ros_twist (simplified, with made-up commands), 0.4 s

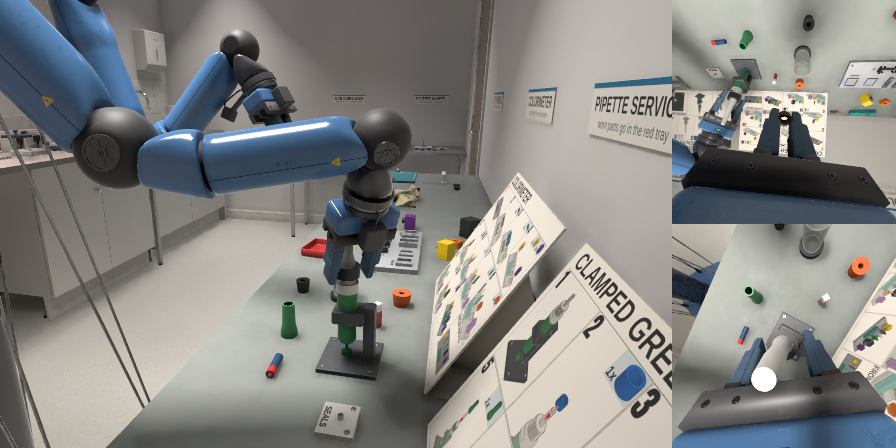R 597 -147 158, -13 36 -92, 94 35 0, 52. L 511 89 314, 45 -27 -85, 52 86 0, 16. Base. Camera 532 -776 414, 7 96 -28, 100 -7 0

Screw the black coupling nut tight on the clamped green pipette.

right_twist: {linear: {x: 0.007, y: 0.009, z: 0.002}, angular: {x: -0.01, y: 0.02, z: 2.19}}
right_gripper: {position: 0.052}
left_twist: {linear: {x: 0.000, y: 0.000, z: 0.000}, angular: {x: 0.00, y: 0.00, z: 0.00}}
left_gripper: {position: 0.000}
cmd_vel: {linear: {x: 0.000, y: 0.000}, angular: {z: 0.000}}
